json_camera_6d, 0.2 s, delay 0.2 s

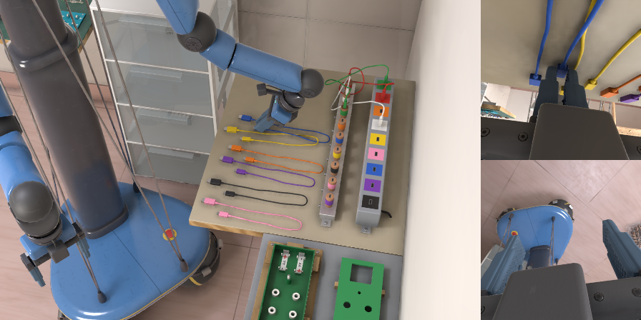R -367 215 1340, 4 63 78, -79 50 -37, 94. L 59 -100 1833, -53 44 72, -20 77 -61, 11. Base. Camera 1387, -3 -63 -78
{"right": {"position": [-0.367, 0.215, 1.340], "rotation": [0.615, 0.598, -0.514, -0.788, 0.495, -0.366], "gripper": 0.094}, "left": {"position": [0.059, -0.100, 1.833], "rotation": [0.821, 0.472, 0.322, -0.201, 0.766, -0.610], "gripper": 0.011}, "base": [0.000, 0.000, 0.000]}

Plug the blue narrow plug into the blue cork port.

{"right": {"position": [-0.367, 0.215, 1.340], "rotation": [0.615, 0.598, -0.514, -0.788, 0.495, -0.366], "gripper": 0.094}, "left": {"position": [0.065, -0.116, 1.807], "rotation": [0.910, 0.377, 0.170, -0.201, 0.764, -0.614], "gripper": 0.000}, "base": [0.000, 0.000, 0.000]}
